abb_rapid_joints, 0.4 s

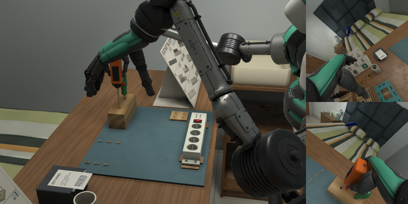R joints 73 31 -33 47 57 -65 -6, 722 -319 232, 10 16 -98, 99 12 12, 36, tips 17 14 124, 26 65 125, 8 65 125, -10 43 56, -22 42 51. L joints 93 56 -43 98 71 -106 31, 497 299 462, 0 0 -100, -100 0 0, 96, tips 15 12 123, 21 -106 124, 4 -106 125, -13 -107 122, -28 -104 102. Torso joints 300. Base. Camera 287 948 775, 20 -87 -45, -98 -20 -3
T_ROB_R: MoveAbsJ [73.5,30.7,-33.3,47.0,57.1,-64.6,-5.9], vmax, fine, tool0;
T_ROB_R: g_MoveTo 35.8;
T_ROB_R: Set_thumb [16.9,14.2,124.5];
T_ROB_R: Set_index [25.6,64.7,125.1];
T_ROB_R: Set_middle [7.6,65.3,125.1];
T_ROB_R: Set_ring [-10.3,43.2,56.1];
T_ROB_R: Set_little [-22.3,41.6,50.5];
T_ROB_L: MoveAbsJ [92.8,56.3,-42.8,98.2,71.4,-105.5,30.9], vmax, fine, tool0;
T_ROB_L: g_MoveTo 96.0;
T_ROB_L: Set_thumb [15.1,12.0,123.1];
T_ROB_L: Set_index [21.1,-105.7,124.2];
T_ROB_L: Set_middle [4.0,-106.2,125.3];
T_ROB_L: Set_ring [-12.5,-106.9,121.6];
T_ROB_L: Set_little [-28.1,-104.4,102.2];
Set_torso [299.9];
Set_base [0.0,0.0,0.0];

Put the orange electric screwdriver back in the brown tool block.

T_ROB_R: MoveAbsJ [74.2,29.4,-31.9,42.4,59.5,-64.7,-9.0], vmax, fine, tool0;
T_ROB_R: g_MoveTo 20.6;
T_ROB_R: Set_thumb [19.8,52.2,113.4];
T_ROB_R: Set_index [21.1,43.7,116.2];
T_ROB_R: Set_middle [5.4,44.6,115.2];
T_ROB_R: Set_ring [-10.6,42.5,55.7];
T_ROB_R: Set_little [-21.7,41.6,50.9];
T_ROB_L: MoveAbsJ [92.7,56.4,-42.7,98.2,71.5,-105.5,30.9], vmax, fine, tool0;
Set_base [0.1,0.1,0.0];
